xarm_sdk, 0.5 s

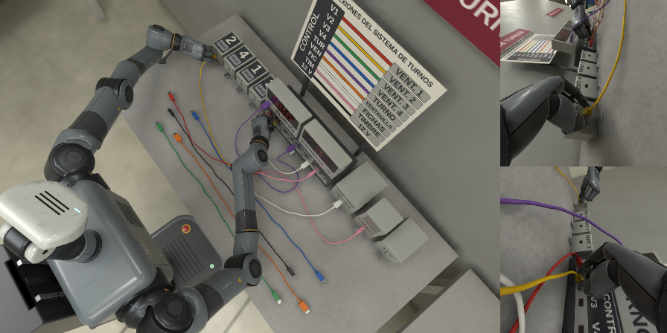R 664 119 864, 72 0 -70, 26 93 27, 0, tips 14 36 123, 25 58 124, 6 45 63, -14 43 57. L 663 506 860, 70 -9 -71, -23 91 -34, 0, tips 13 -37 121, 25 -59 124, 6 -45 63, -14 -43 56. Base. Camera 289 -247 1982, 18 24 -95, 80 -60 0
right.set_servo_cartesian([663.7, 118.8, 864.3, 158.5, 41.6, 149.7])
right.set_gripper_position(0)
right.move_thumb(14.4, 35.6, 123.2)
right.move_index(24.5, 58.5, 124.2)
right.move_middle(5.6, 45.2, 63.2)
right.move_ring(-13.6, 43.0, 56.5)
left.set_servo_cartesian([663.5, 506.4, 859.7, -154.1, 38.2, -149.0])
left.set_gripper_position(0)
left.move_thumb(13.3, -37.2, 121.4)
left.move_index(24.6, -59.3, 123.9)
left.move_middle(5.6, -45.3, 63.5)
left.move_ring(-13.6, -43.5, 55.8)
base.move(0.0, 0.0, 0.0)

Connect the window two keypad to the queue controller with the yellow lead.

right.set_servo_cartesian([667.9, 115.5, 865.4, 159.4, 42.1, 149.4])
right.set_gripper_position(4)
right.move_thumb(20.6, 59.6, 114.1)
right.move_index(22.6, 36.8, 114.3)
right.move_middle(5.6, 45.2, 63.1)
right.move_ring(-13.5, 43.1, 56.5)
left.set_servo_cartesian([671.4, 505.4, 863.5, -155.1, 39.8, -149.3])
left.move_thumb(19.7, -56.5, 113.7)
left.move_index(22.6, -37.6, 114.2)
left.move_middle(5.6, -45.1, 64.0)
left.move_ring(-13.5, -43.5, 55.7)
base.move(-0.1, 0.0, 0.0)
